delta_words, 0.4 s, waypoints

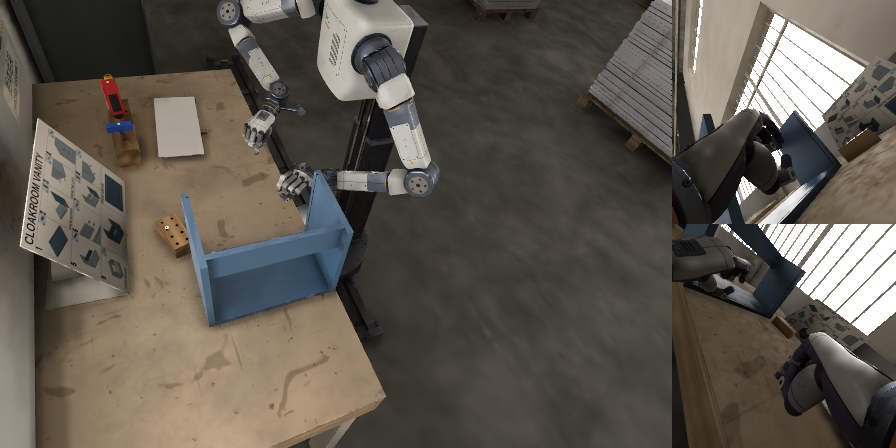R -118 973 1099, -18 88 -43, -34 -47 -82, 0, tips 21 44 80, 17 46 124, 6 43 74, -10 40 66, -22 39 60. L -22 942 875, -65 28 -71, 28 95 12, 9, tips 18 -30 106, 18 -64 107, 7 -43 74, -10 -40 66, -21 -39 60. Base. Camera 1888, 13 76 63, 99 -16 0

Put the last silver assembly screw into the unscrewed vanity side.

R right 0t500500500i499502501m500500501r500500500l500500500 L left 69 up 44 near 42 tipaway 4 ccw 17 tipright 19 open 1t500500500i500500500m500500500r500500500l499500500
